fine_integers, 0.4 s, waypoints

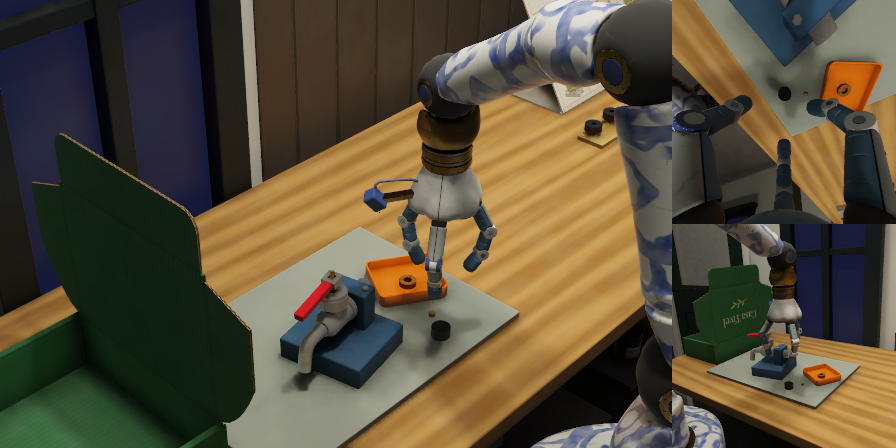R 412 -129 126, -1 1 -100, 32 -95 -1, 66, tips 0 -48 146, 33 19 147, -32 19 147. Base. Camera -108 898 957, 46 -69 -56, -84 -55 -1
41196,-12924,12557,-30908,-5058,166,6626,0,-4848,14637,3290,1882,14675,-3199,1861,14659,0,0,0

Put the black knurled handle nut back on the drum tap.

41063,-13085,6512,-29406,-10774,79,4013,0,-2890,14643,2246,1321,14679,-2323,1327,14662,-1,-4,-1
